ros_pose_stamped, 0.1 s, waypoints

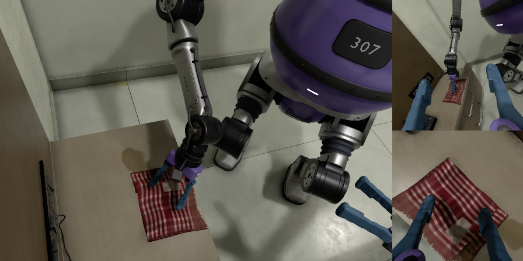R 477 -261 443, 49 -13 -86, -25 -97 0, 81. L 422 94 704, -34 -93 -12, -89 36 -28, 100. Camera 803 -148 1209, -58 -14 -80, -42 89 15
right_pose: {position: {x: 0.4772, y: -0.2611, z: 0.4432}, orientation: {x: 0.956, y: -0.123, z: 0.263, w: 0.034}}
right_gripper: {position: 0.0810}
left_pose: {position: {x: 0.4218, y: 0.0942, z: 0.7035}, orientation: {x: 0.338, y: -0.669, z: 0.451, w: 0.484}}
left_gripper: {position: 0.1000}

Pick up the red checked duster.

right_pose: {position: {x: 0.4784, y: -0.2616, z: 0.4240}, orientation: {x: 0.957, y: -0.118, z: 0.264, w: 0.032}}
left_pose: {position: {x: 0.4219, y: 0.0943, z: 0.7035}, orientation: {x: 0.338, y: -0.669, z: 0.451, w: 0.484}}
